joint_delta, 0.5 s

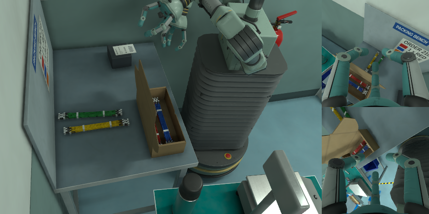R joints 161 -1 -139 117 -12 25 7, 395 72 254, 24 38 -89, -82 -40 -40, 55, tips 0 -36 146, 31 18 147, -31 18 147. L joints 147 38 -107 108 -151 126 -3, 525 297 491, 75 49 -45, 66 -43 62, 36, tips 0 26 147, 23 -13 147, -22 -13 147. Torso joints 268. Base. Camera 581 1144 1077, -11 -64 -76, -99 6 9

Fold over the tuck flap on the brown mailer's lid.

R280499555188332765194486t500506500i495497500m505497500 L415733606482722335274501t500500500i500500500m500500500 B500500500
